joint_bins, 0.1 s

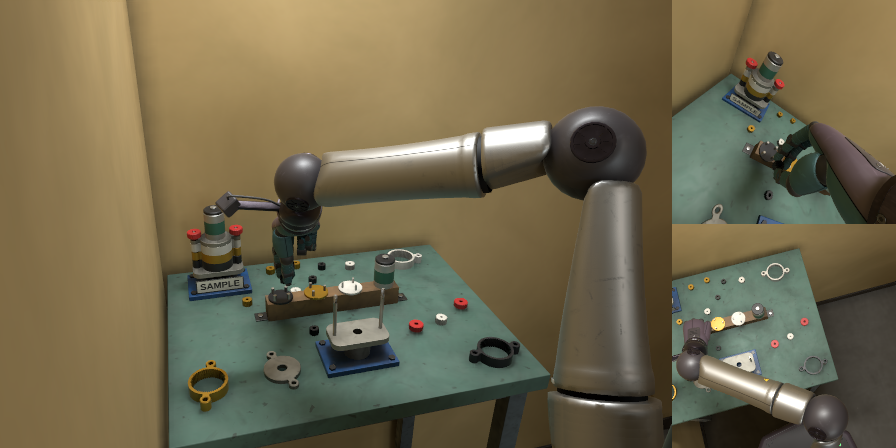R joints 28 34 65 91 -67 60 72, 598 116 114, -1 0 -100, 96 -28 -1, 5, tips 14 36 124, 24 58 126, 6 55 125, -10 42 57, -22 41 51. Torso joints 554. Base. Camera -135 406 585, 80 -42 -43, -45 -89 2

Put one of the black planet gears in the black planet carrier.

126 131 126 126 126 126 126 0 128 128 128 128 128 128 128 128 128 128 128 128 128 128 128 128 128 128 128
